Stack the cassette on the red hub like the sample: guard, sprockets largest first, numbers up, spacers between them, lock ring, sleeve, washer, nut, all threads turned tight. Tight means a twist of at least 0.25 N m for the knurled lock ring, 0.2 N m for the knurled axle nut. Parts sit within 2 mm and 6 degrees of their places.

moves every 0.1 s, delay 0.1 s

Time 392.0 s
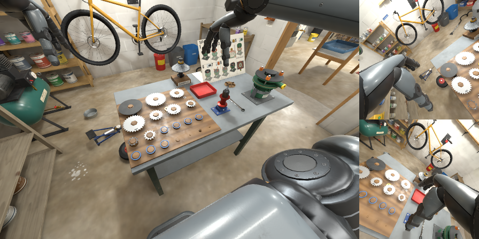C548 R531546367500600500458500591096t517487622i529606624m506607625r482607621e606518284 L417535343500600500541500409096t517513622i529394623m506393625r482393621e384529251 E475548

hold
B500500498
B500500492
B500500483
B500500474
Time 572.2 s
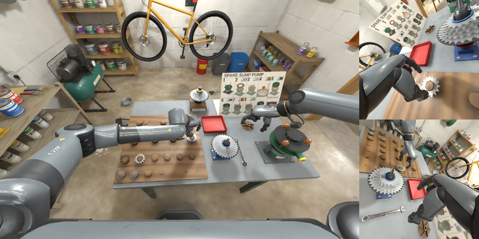C551 R588624344500600500420500561050t516501624i528591625m506544575r487540566e624536254 L518657355500600500425500434034t517488623i527419625m506456575r487459566e422586299 E500550

hold
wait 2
L500507499
L501514498
L501516498
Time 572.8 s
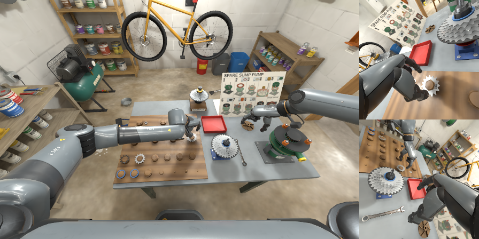C551 R588624344500600500420500561050t516501624i528591625m506544575r487540566e624536254 L518659355500600500425499434034t517488623i527419625m506456575r487459566e423588299 E500550

L501514499
L500511499
L500509499
L500508500
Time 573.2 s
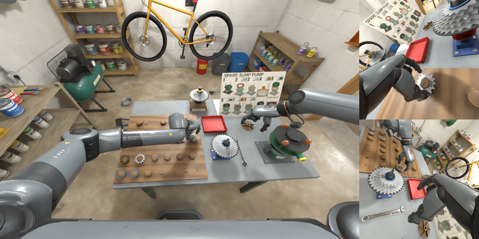C551 R587624344500600500420500561050t516501624i528591625m506544575r487540566e624536254 L519664354500600500425499434034t517488623i527419625m506456575r487459566e424590298 E500550

L500507500
hold
hold
Lt500496500
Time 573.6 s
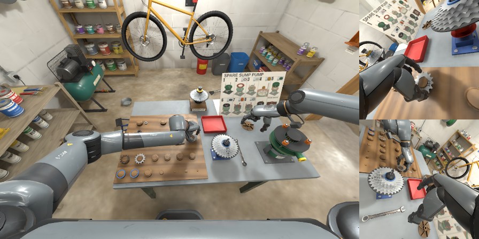C550 R588624344500600500420500561050t516501624i528591625m506544575r487540566e624536254 L519666354500600500425500434034t517488623i527419625m506456575r487459566e425591297 E500550

Lt500494500
hold
hold
Lt500496500
hold
Lt500496500
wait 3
Lt501500500i500501500
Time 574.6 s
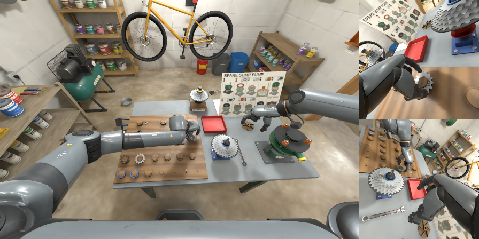C550 R588624344500600500420500561050t516501624i528591625m506544575r487540566e624536255 L519666354500600500425500434030t516484623i527419625m506456575r487459566e425591298 E500550

Lt501495500i499507500m500500499r500500499
Lm500500497r500500497
Lt501494499i500507499
Lt501493499i500506499m500500497r500500497
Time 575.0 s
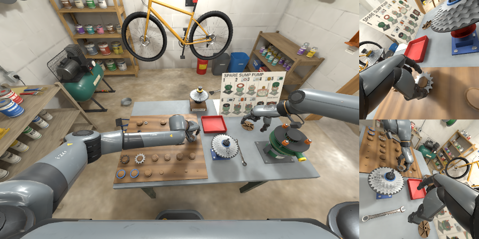C550 R588624344500600500420500561050t516501624i528591625m506544575r487540566e624536255 L519666354500600500425500434028t516484624i526422625m506456572r487459564e425591298 E500550

Lt501491499i500506499m500500497r500500497
Lt501491499i499506500m500500497
Lt501489499i499507500m500500497r500500497
L500499500t501488498i499508499m500500497r500499498
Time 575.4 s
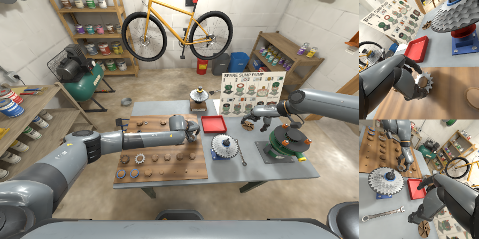C550 R588624344500600500420500561050t516501624i528591625m506544575r487540566e624536255 L519666354500600500425500434027t516483624i526424625m506456569r487459561e425591297 E500550

L499495500
L500489501t502487498i499510498m500500497r500499498
L501483500e496490505
L503476498501500499500e494488506
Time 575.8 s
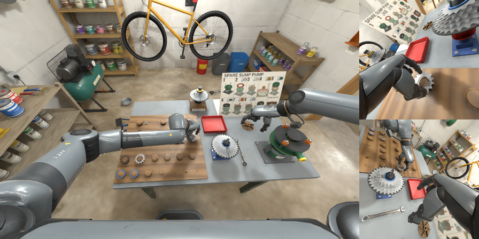C551 R587624344500600500420500561050t516501624i528591625m506544575r487540566e624536254 L519662354500600500425500434026t515482623i526423625m506456565r487458558e423589298 E500550

L506471496t502487498i499512498m500499498r500499498
L510468494501500499500
L513467491502500498500
L515467489502500498500
